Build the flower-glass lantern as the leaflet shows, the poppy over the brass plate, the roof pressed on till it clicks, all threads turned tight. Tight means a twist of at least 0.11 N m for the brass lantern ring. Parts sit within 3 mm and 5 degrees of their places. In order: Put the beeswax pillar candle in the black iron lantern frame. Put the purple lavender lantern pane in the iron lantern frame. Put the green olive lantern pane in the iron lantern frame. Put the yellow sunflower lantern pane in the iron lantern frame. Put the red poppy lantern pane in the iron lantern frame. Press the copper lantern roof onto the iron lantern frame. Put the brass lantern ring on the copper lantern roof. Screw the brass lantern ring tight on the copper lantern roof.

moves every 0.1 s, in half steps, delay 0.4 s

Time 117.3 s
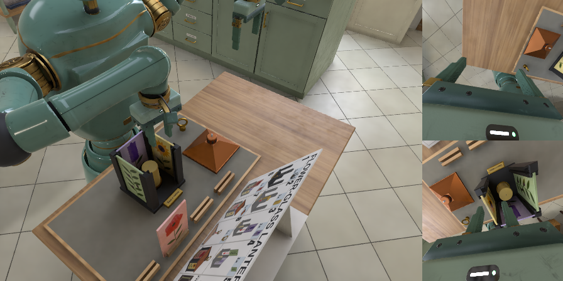C549 R468641370499600500420499440040e408596332 L526619462499600500442499419110e507574531

R521512407497574500500
R521514410497572500500
R519514421499566498500
R516512436499556498500
R511510456497540500500
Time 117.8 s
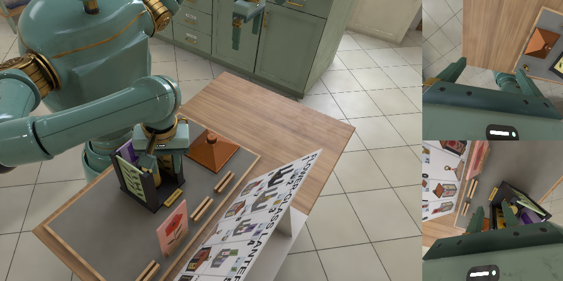C549 R475642344499600501400499507040e405599330 L526619462499600500442499419110e507574531

R506512475497524500500
R501508489497512500500
R500502497
R500500500
R501500502500500500500
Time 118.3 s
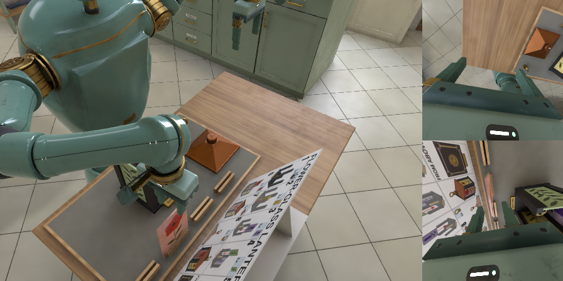C549 R479646327500600501417499555040e408602330 L526619462499600500442499419110e507574531

hold
hold
R497502500500500500484
R493516498
R492532496
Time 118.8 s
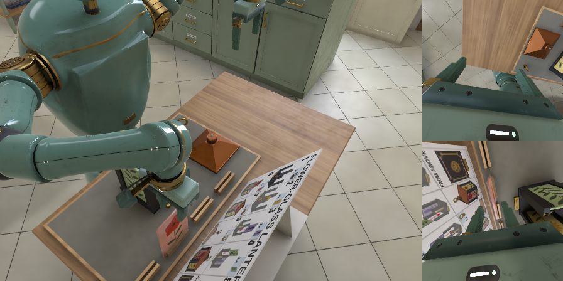C549 R479647326500600500419500558040e408603330 L526619462499600500442499419110e507574531

R493542498
R496544498
R497536500
R500524500
R500510500
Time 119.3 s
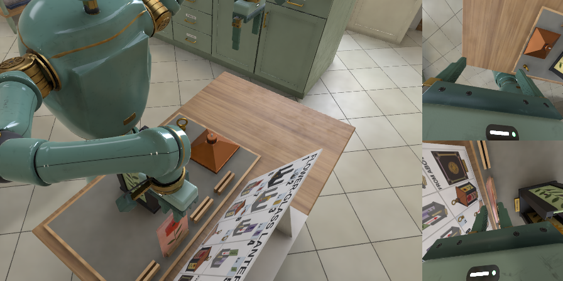C549 R478652325500600500419500558024e407606329 L526619462499600500442499419110e507574531

hold
R498500501
hold
R498498501500500500476
hold
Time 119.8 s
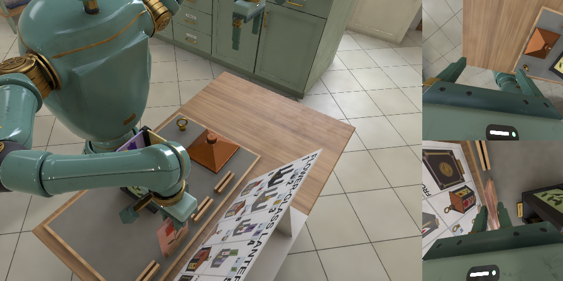C549 R478659325500600500419500558024e406610328 L526619462499600500442499419110e507574531

hold
hold
R500494500
R498468501
R498434507
R494404522
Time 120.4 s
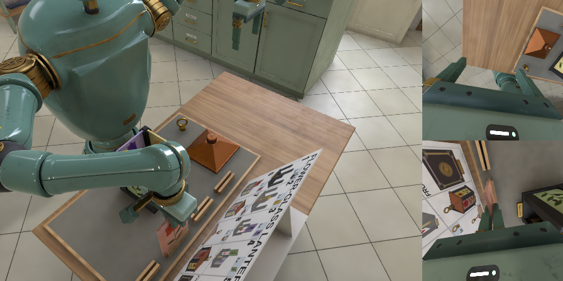C549 R478659325500600500419500558005e406610328 L526619462499600500442499419110e507574531

R491390540
R484392558
R480400574
R478410586
R476420590
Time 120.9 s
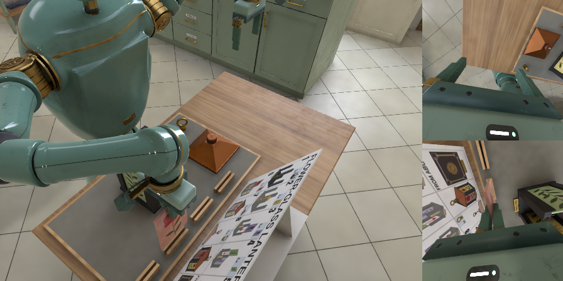C549 R477643328500600500419500558005e406599330 L526619462499600500442499419110e507574531

R477438584
R481456573
R486480557
R491498537
R495504517
